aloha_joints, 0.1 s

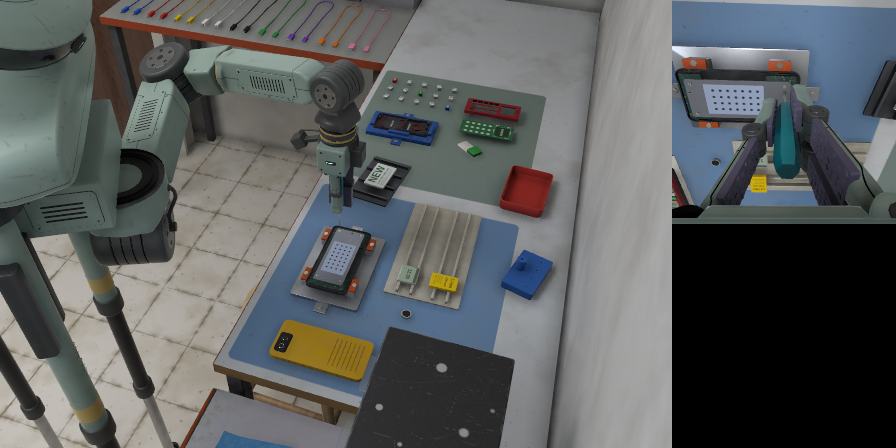R joints -84 98 71 125 73 100 164, 573 126 114, 0 0 -100, 48 88 0, 12. Torso joints 607. Base. Camera 402 -781 926, 13 72 -69, 98 -19 -1
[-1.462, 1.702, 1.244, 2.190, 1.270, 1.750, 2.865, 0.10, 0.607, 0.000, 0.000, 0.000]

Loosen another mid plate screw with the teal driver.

[-1.466, 1.695, 1.253, 2.198, 1.280, 1.744, 2.862, 0.00, 0.607, 0.000, 0.000, 0.000]
